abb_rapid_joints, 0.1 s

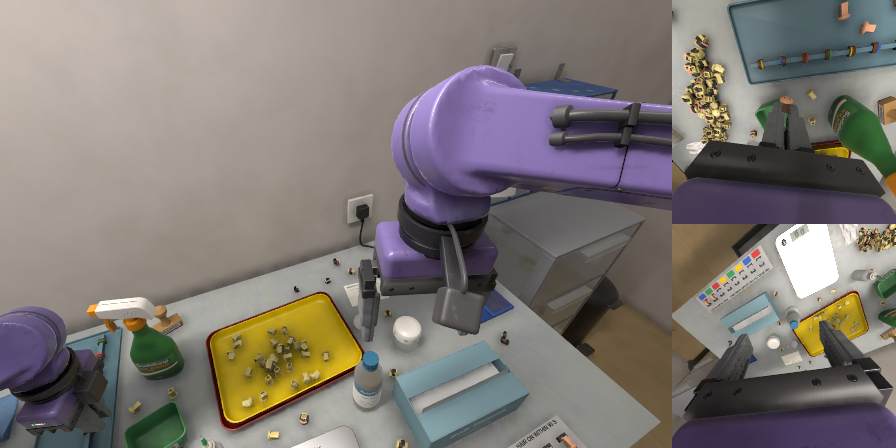R joints 152 39 67 116 -5 -109 102, 342 -107 375, 0 0 -100, 0 100 0, 94. L joints 134 92 41 128 -61 -105 -18, 379 363 115, 0 1 -100, 100 4 0, 9. Torso joints 688. Base. Camera 137 -6 669, 80 -6 -60, -7 -100 0
T_ROB_R: MoveAbsJ [151.9,39.1,67.5,116.2,-5.3,-109.3,102.3], vmax, fine, tool0;
T_ROB_R: g_MoveTo 94.0;
T_ROB_L: MoveAbsJ [134.3,91.9,40.7,127.8,-61.4,-105.3,-17.7], vmax, fine, tool0;
T_ROB_L: g_MoveTo 9.3;
Set_torso [688.4];
Set_base [0.0,0.0,0.0];

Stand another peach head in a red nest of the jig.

T_ROB_R: MoveAbsJ [151.9,39.1,67.5,116.2,-5.3,-109.2,102.2], vmax, fine, tool0;
T_ROB_L: MoveAbsJ [136.4,80.4,42.0,128.0,-54.2,-101.6,24.8], vmax, fine, tool0;
T_ROB_L: g_MoveTo 7.2;
